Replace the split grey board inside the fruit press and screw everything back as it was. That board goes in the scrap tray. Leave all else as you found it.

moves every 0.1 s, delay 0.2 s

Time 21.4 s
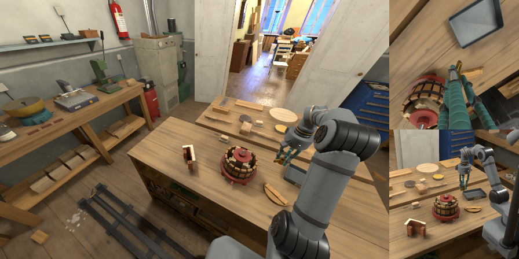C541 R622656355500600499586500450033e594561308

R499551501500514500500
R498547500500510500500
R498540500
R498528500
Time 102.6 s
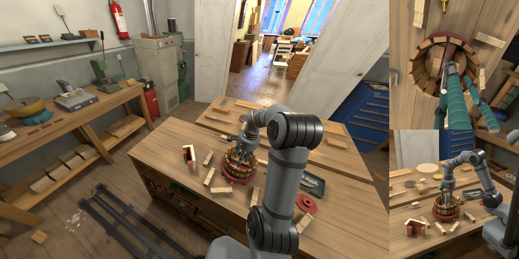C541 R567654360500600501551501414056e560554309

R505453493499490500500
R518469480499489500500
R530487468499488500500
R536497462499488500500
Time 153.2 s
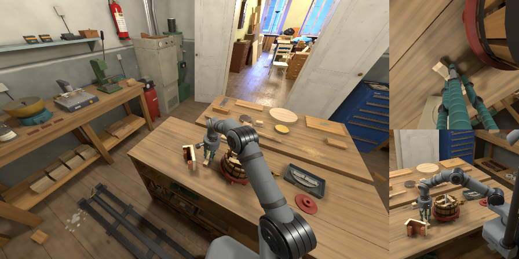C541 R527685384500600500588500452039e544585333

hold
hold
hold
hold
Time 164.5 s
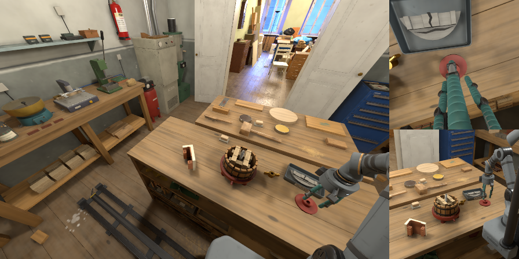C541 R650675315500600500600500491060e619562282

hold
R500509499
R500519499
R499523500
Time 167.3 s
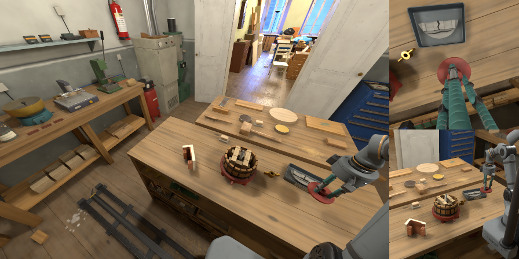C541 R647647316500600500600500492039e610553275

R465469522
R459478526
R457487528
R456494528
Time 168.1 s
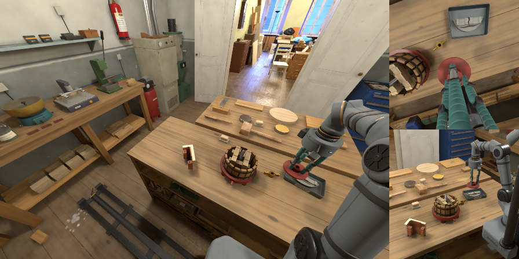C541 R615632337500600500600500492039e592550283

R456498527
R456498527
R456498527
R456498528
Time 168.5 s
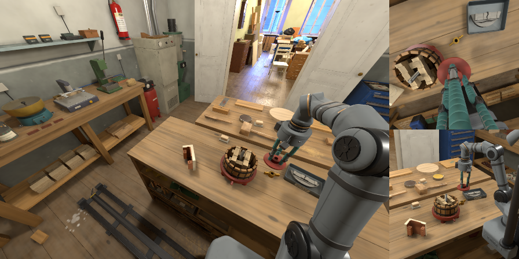C541 R596632349500600499600500492039e584551292

R456499528
R457499527
R462498523501500501500
R471498518
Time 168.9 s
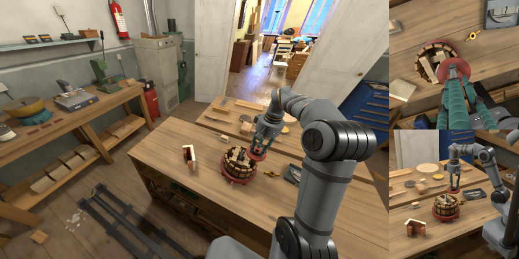C541 R578632361500600499600499492039e574554302

R484497509
hold
R501497499
hold
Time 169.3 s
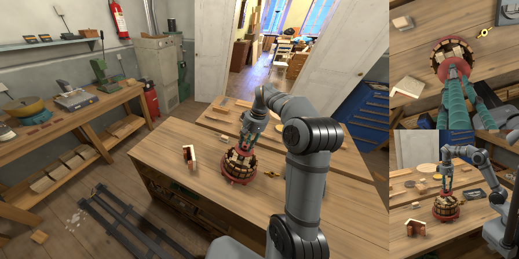C541 R570632366500600500600500492039e570556307

hold
R500503500
R501509499
R501512499
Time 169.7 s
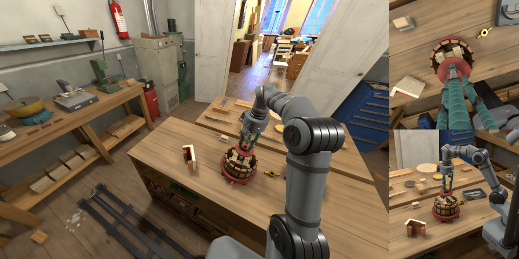C541 R570633366500600500600500492039e570556307

R500513500
R500517500
R500519499e505505503
R500516499
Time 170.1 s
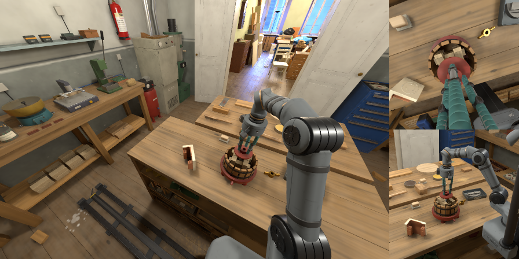C541 R570640366500600500600500492039e571556307

R501510499
R500504499
hold
hold
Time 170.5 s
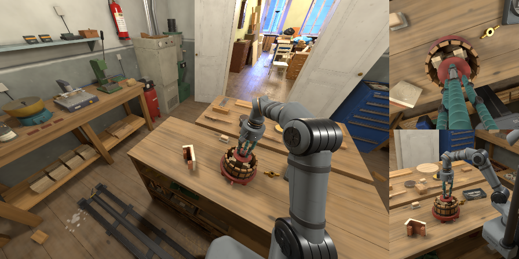C541 R570645366500600500600500491039e572558308

hold
R499501500500500500521
hold
hold
hold
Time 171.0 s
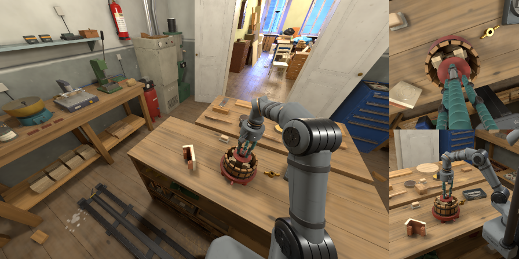C541 R570646366501600501600499492039e572558309

hold
hold
R500500500
hold
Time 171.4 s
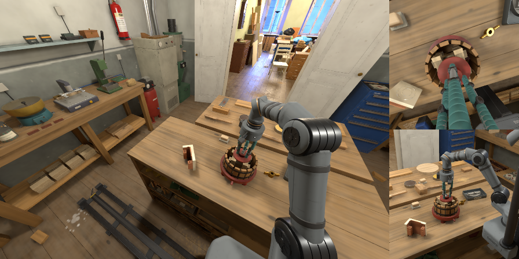C541 R570646366500600500600500492044e572558308

hold
hold
R500498500
R500484500500503500500
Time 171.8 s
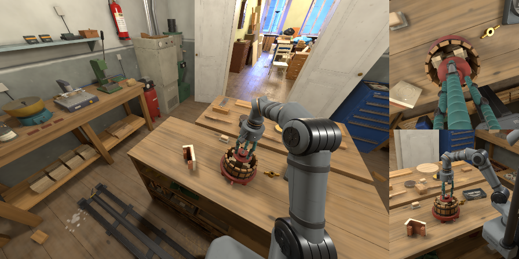C541 R570646366500600500600500492060e572558308

R503470499500507500500
R516467496500509500500
R531473494500509500496
R545485492500510500500
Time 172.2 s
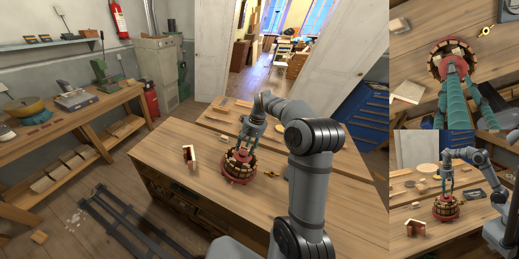C541 R573636365500600501599500484060e573556306

R553495491499510500500
R556500490499510500500
R555502490500510500500
R554505490500510500500
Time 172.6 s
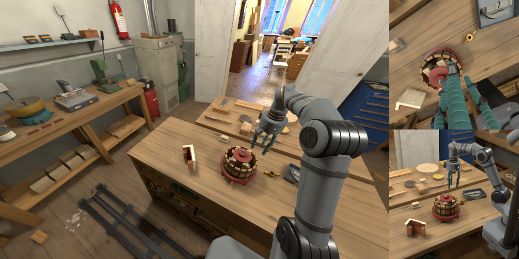C541 R590632362500600500596500471056e579556304

R552512490500510500500
R545525492500510499500
R536537494500509499500
R522547496500509500500
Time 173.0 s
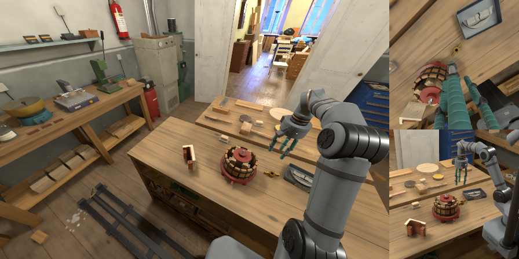C541 R615637357500600500590500455056e593558303

R511552498500510500500
R503555500501510499500
R500555501501510499500
R499549501501510499500
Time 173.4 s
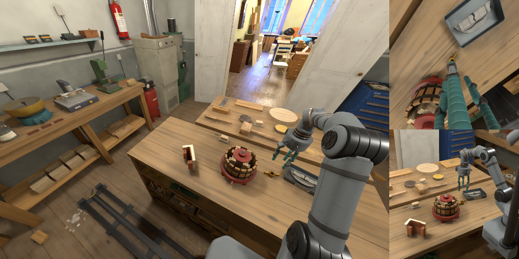C541 R622656356499600499583500445056e598562305

R498539501501509500500
R498522500501505500500
R499507500
hold
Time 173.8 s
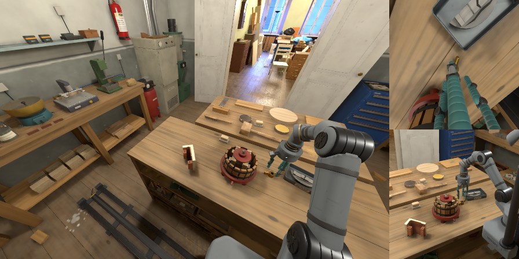C541 R622676356500600500575500433056e601569311

R499499501500500500500
hold
R500500500
hold
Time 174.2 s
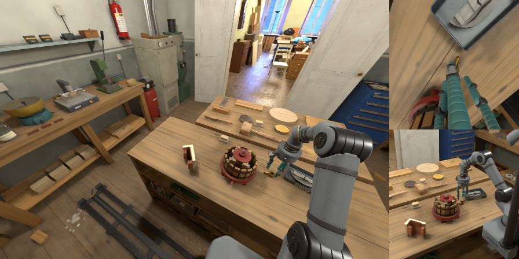C541 R621676356500600500575500433056e601569311

hold
R500507500500501500500
R500514500
R500518500
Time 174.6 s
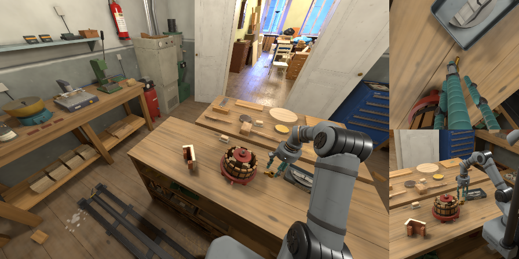C541 R622677356500600500574500433056e602569311

R500518500
R500517500
R500515500
R500509500
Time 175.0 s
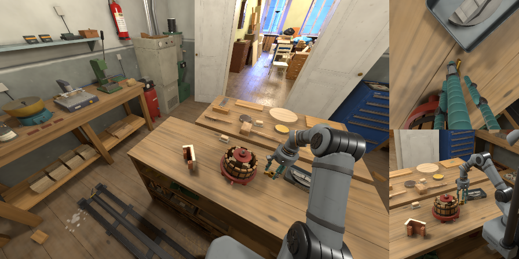C541 R622683356500600500574500433056e602572313

hold
hold
R500499500500500500460
R500500501500500500460
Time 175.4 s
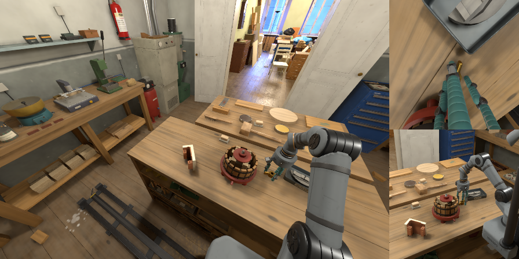C541 R622687356500600500574500433056e603574315

R500500501500500500460
R500500500500500500460
R500500500500500500460
R500500500500500500465
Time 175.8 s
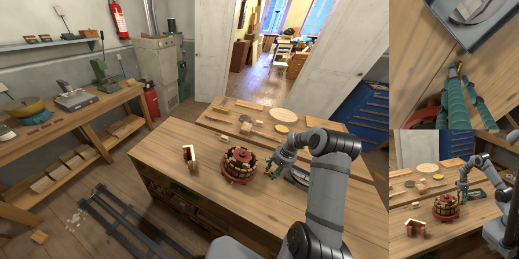C541 R622686356500600500574500433039e603574315

hold
hold
hold
hold
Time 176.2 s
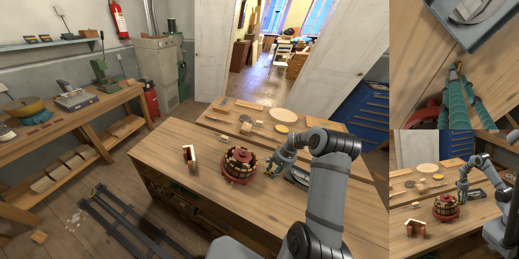C541 R622686356500600500574500433034e603574315

hold
hold
R500485500
R500468500
R500454499500497500500
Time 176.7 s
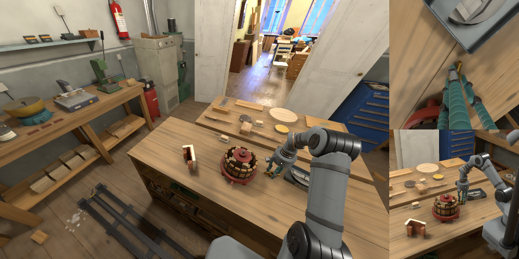C541 R621686356500600500574500433033e603573314

R500448499500495500500
R500446500500494500500
R499446500499492500500
R496445500499492500500
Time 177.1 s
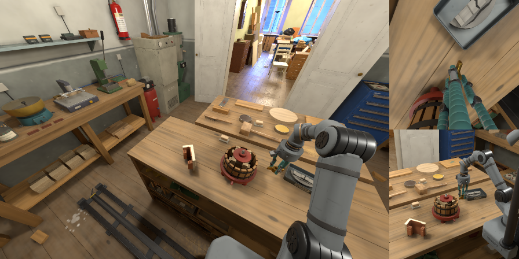C541 R622669356500600501576500436033e600566309

R490447501500492500500
R479453504500492500500
R467461506499492500500
R456475509499492499500
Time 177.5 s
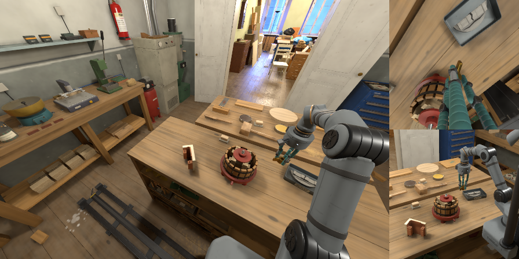C541 R619644356500600501584501446033e594558302

R450486511500492499500
R446494511500492500500
R447498510500492501500
R447500510500492501500
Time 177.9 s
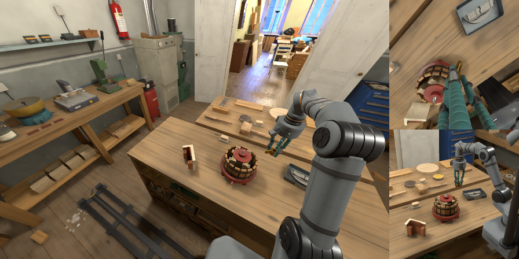C541 R600634360501600501590499456033e583556303

R448500510500492500500e478502508
R454499509500492500500
R464499507500493501500
R480499504
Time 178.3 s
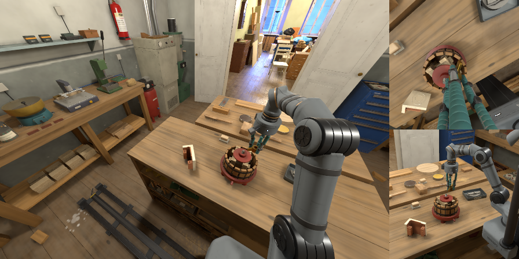C541 R577634365501600500595499467033e573556306

hold
hold
R501499499
R500499500500499500500
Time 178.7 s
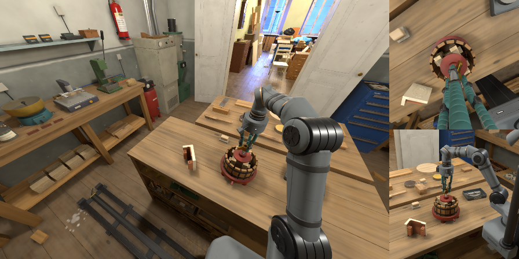C541 R570634366500600500596500472033e571556307

hold
R500502500
R499507499500501500500
R499510499
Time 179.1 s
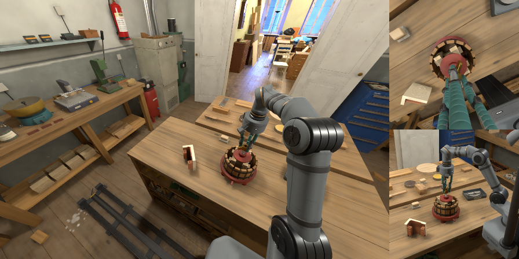C541 R570634366500600500596500473033e571556307

R499510499
R500508500
R501503500
hold
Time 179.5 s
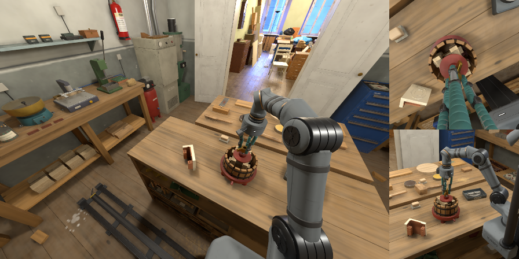C541 R570639366500600500596500472033e571557308

hold
R500501500500523500500
R500502500500546500500
R500502500500556500500
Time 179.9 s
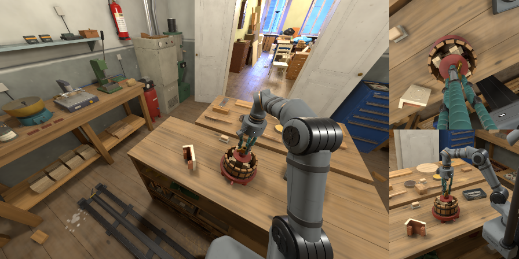C541 R570639366500600500592500460033e571557308

R500502500500556500500
R500502500500556500500
R500502500500556500500
R500502499500556500500
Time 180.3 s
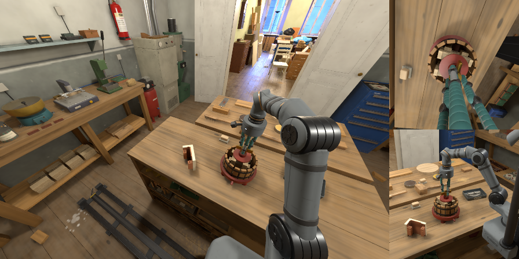C541 R570639366500600500533500406033e569556308

R500502499500556500500
R500502499500556500500
R499502499501553500500
R499502499501533500500
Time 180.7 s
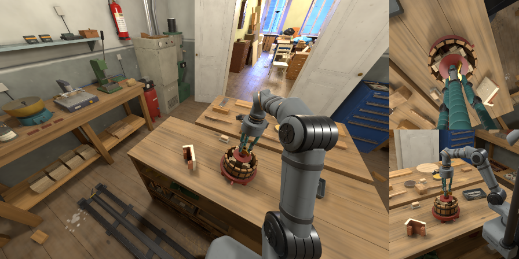C541 R570639366500600500453500412033e567555308

R499501499500512500500
hold
hold
R499502499500500500539
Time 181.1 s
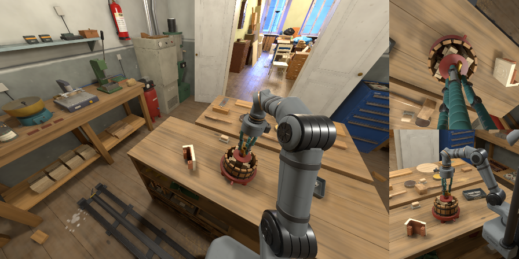C541 R570639366500600500429500430033e567555308

hold
hold
hold
hold
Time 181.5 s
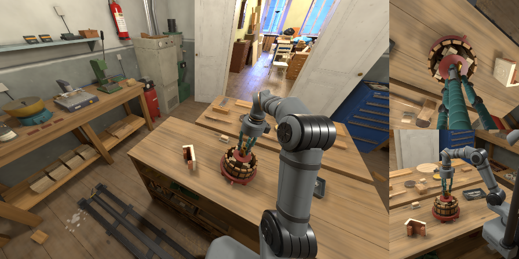C541 R570639366500600500429500430045e567555308

hold
hold
hold
R503500502500499500529
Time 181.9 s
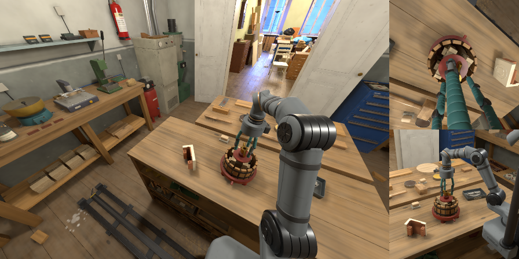C541 R570639366500600500429500430072e567555308

R517499513500494500500
R533499524500488500500
R540501522500486500500
R538503513501485500500
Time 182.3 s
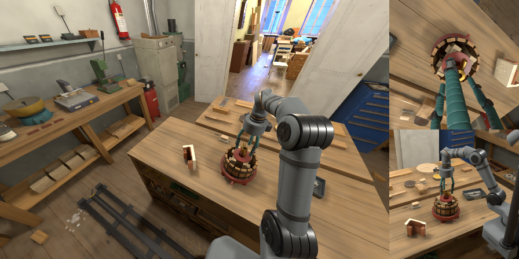C541 R577639371501600500436500423086e570558313

R531502501501485500500
R527501491501485500500
R519501483500486500500
R509501479500486499500
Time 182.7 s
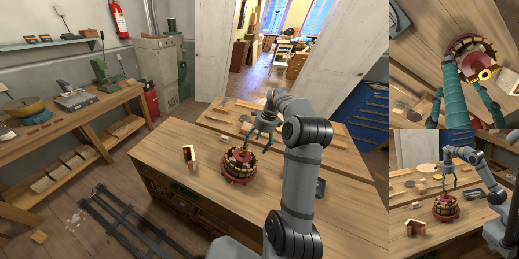C541 R591640372500600500454500411101e578561315

R495500478500485499500
R483500480500485500500
R473500488500485500500
R468501497500485500500
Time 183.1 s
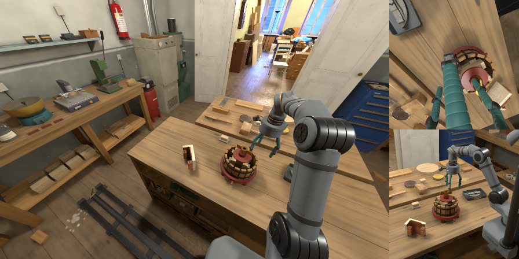C541 R591640365500600500472501404101e579557309

R466501509499485500500
R468500520499485500500
R475500530499486500500
R484501536500486501500
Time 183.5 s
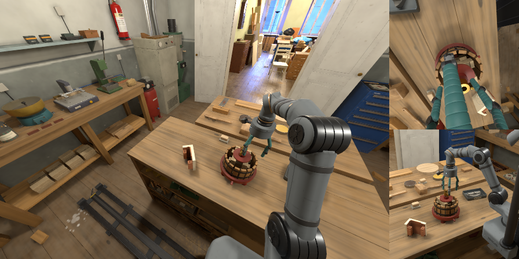C541 R577640367501600500497500400100e571556309

R498501537501486501500
R509501535501485500500
R519500527501485500500
R524501517501486500500
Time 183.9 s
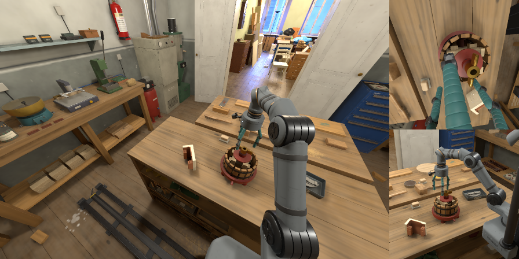C541 R574641382500600499519499402101e569567323

R527500505501486500500
R524500494501486500500
R517500483501486499500
R507500475500485500500
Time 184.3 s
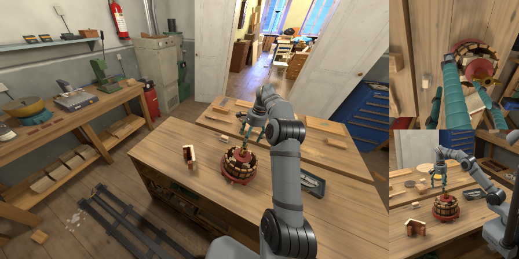C541 R584641384500600500540500408101e574571326

R493500473500485500500
R482500475500485500500
R471500481499485500500
R464500489499485500500
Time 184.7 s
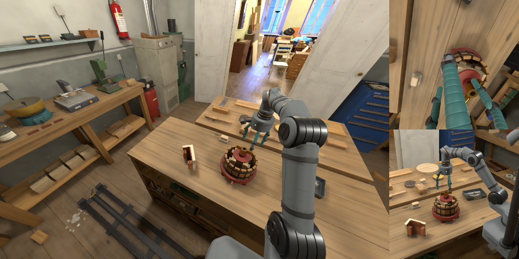C541 R582641374500600501559501419101e574561315

R461501501499485500500
R462501511499486500500
R469501522499486500500
R478501529500486500500
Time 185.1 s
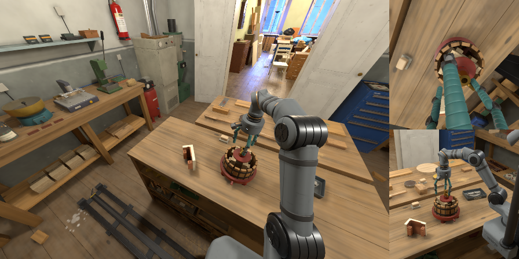C541 R567641374501600500576500435101e567560315

R491501531500486501500
R503500529501486501500
R514500523501485500500
R521501515501485500500
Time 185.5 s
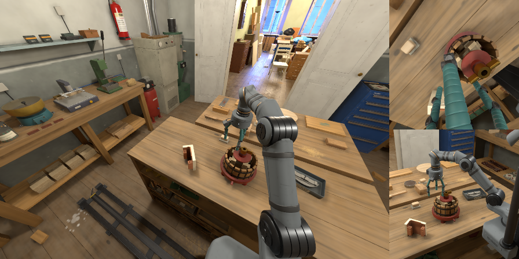C541 R562641386500600500588500453101e562570327

R524501502501485500500
R523500490500486500500
R517499479500486500500
R509500471500485500500
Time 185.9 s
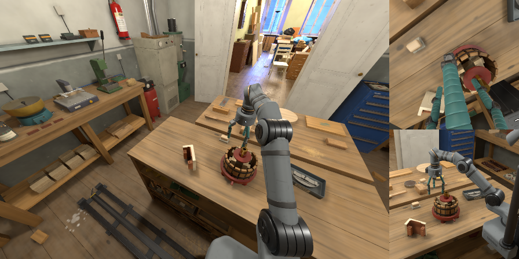C541 R571642387500600500596500473101e567572328

R497500467500485500500
R486500466500485500500
R474500471499485500500e494484475
R466500479499485500500
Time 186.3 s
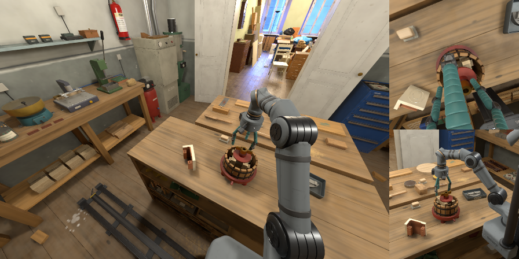C541 R570642375500600501600500495100e569561315

R463501491499486500500
R462501501498486500500
R468501513499486500500
R477501521499486500500
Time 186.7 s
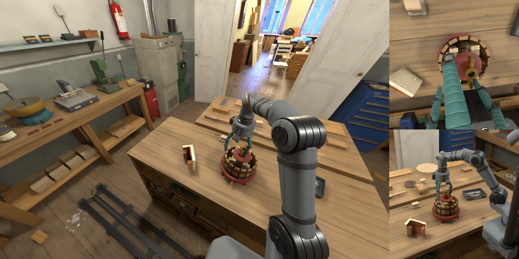C541 R556642370501600501598499518101e563559312

R491501524500486501500
R502501524500485501500
R514500519500485500500
R521500512501485500500
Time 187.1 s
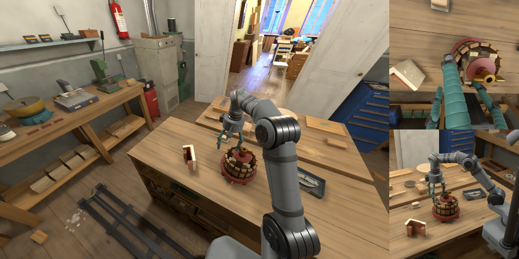C541 R550642378500600500593500536101e559563319

R527501500501485500500
R529500488500485500500
R524500477500485500500
R516500468500485500500
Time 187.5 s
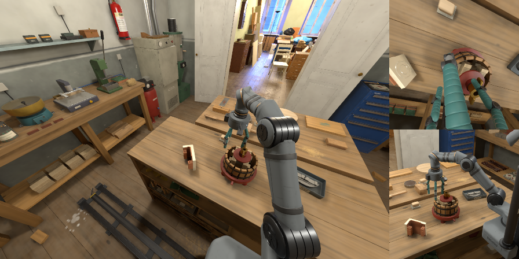C541 R561642380500600500581500558101e564565321

R504500462500486499500
R494500462500486499500
R482500468499486500500
R478500476498487500500
